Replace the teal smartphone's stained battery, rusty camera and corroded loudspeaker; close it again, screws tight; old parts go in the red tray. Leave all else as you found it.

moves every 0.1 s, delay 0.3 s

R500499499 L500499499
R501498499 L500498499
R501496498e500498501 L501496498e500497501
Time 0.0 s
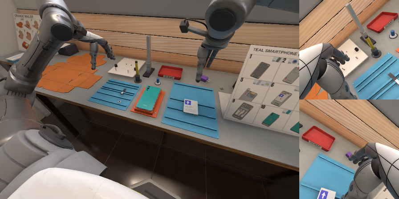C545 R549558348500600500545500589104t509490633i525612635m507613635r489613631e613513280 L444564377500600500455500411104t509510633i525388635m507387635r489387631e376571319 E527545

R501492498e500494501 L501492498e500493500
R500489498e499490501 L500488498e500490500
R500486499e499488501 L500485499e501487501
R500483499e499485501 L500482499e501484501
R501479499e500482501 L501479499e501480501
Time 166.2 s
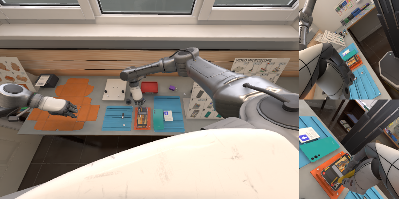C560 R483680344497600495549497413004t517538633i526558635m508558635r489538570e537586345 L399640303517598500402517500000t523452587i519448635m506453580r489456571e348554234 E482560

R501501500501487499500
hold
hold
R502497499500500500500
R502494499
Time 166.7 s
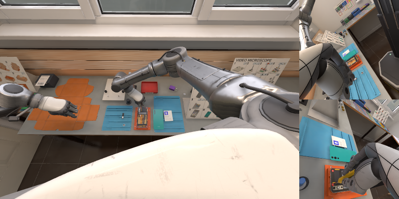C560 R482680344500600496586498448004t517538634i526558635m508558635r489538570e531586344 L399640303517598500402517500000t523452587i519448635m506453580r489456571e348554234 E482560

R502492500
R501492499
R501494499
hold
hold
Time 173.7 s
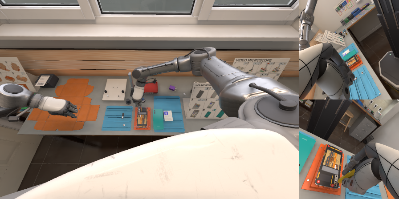C560 R482680344494600498479497402004t517538633i526558635m508558635r489538570e558587346 L399640303517598500402517500000t523452587i519448635m506453580r489456571e348554234 E482560

R501501499501477499500
R501501500501489499500
hold
hold
R502501499
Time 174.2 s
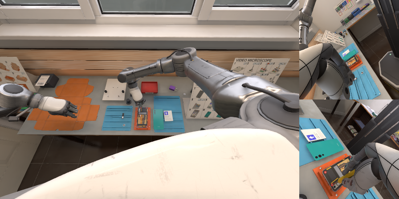C560 R482680344497600496548498412004t517538634i526558635m508558635r489538570e539587345 L399640303517598500402517500000t523452587i519448635m506453580r489456571e348554234 E482560

hold
hold
R501497500
R501494500
R502492500
R502492499
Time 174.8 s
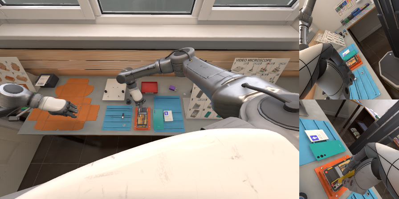C560 R482680344498600496549498413004t517538634i526558635m508558635r489538570e539586345 L399640303517598500402517500000t523452587i519448635m506453580r489456571e348554234 E482560

hold
R501497499
hold
R501499499
hold
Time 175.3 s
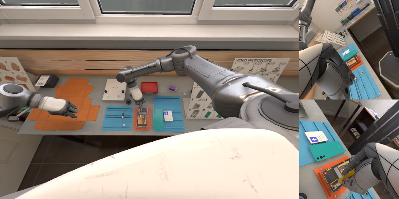C560 R482677344498600497549498413004t517538634i526559635m508558635r489538570e540585346 L399640302517598500402517500000t523452587i519448635m506453580r489456571e348554234 E482560

R502498499500503500500
R503497499500508500500
R505496499500520500500
R507497499500532501500
R509497500500542502500e544501502
R510497499500549502500e553500500
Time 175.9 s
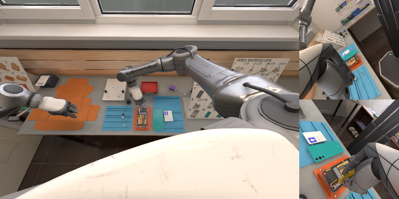C560 R483677344498600497541498409004t517538634i526559635m508558635r489538570e544585346 L399640302517598500402517500000t523452587i519448635m506453580r489456571e348554234 E482560

R510497500500552502500e558500496
R510498499500552502500e558500492
R510498499500552502500
R510498499500553502500
R509499499500552502500e552516474
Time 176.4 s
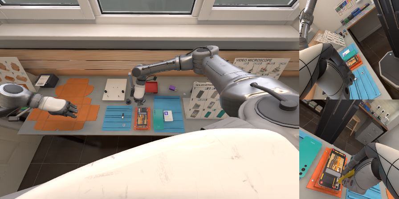C560 R486676344496600501462499408004t517538634i526559635m508558635r489538570e571584346 L399640302517598500402517500000t523452587i519448635m506453580r489456571e348554234 E482560

R508499497500550502500e550537460
R508499496501550502500e543557444
R507499498502551502500e530567433
R507499499502551501500
R508499500502548501500
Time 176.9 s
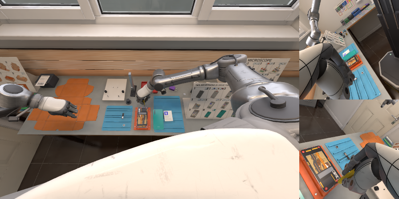C560 R490675344498600504403499474004t517538634i526559635m508558635r489538570e597597330 L399640302518598500402518499000t523452587i519448635m506453580r489456571e347554234 E482560

R507499500502537500500
R505500500502525500500
R502500500502513500500
hold
hold
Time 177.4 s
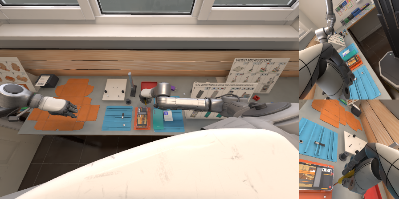C560 R493675345501600505411498546004t517538634i526559635m508558635r489538570e599620305 L399640303517598500402517500000t523452587i519448635m506453580r489456571e347554235 E482560

hold
hold
Re494510489
Re487520476
Re482524468
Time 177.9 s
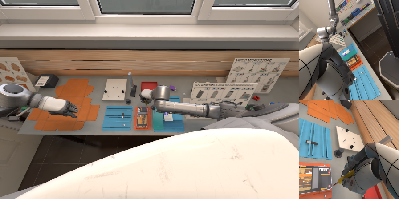C560 R494675345501600506417498556004t517538634i526559635m508558635r489538570e598624300 L399641303517598500402517500000t523452587i519448635m506453580r489456571e347554234 E482560

R500499499e478523467
Re480518474
R501500499
hold
hold
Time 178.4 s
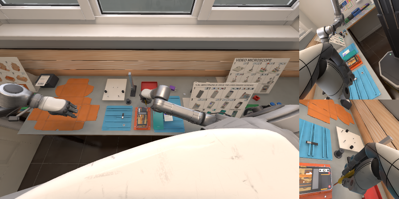C560 R494675345501600506417498556004t517538634i526559635m508558635r489538570e592633288 L399640303517598500402517500000t523452587i519448635m506453580r489456571e347554235 E482560

hold
R501499499500501500500
R501499499500506500500
R501499500500512500500
R501499500500523500500
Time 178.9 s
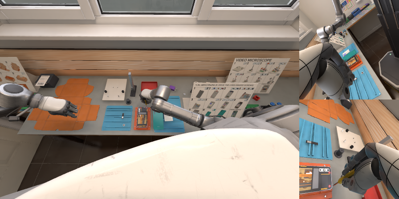C560 R494675345501600506417498556004t517538634i526559635m508558635r489538570e589635284 L399640303517598500402517500000t523452587i519448635m506453580r489456571e347554234 E482560

R500500499500531499500
R500501499501532499500
R500502499501528499500
R501504499501518499500e477506487
R501505500501509499500e492501499
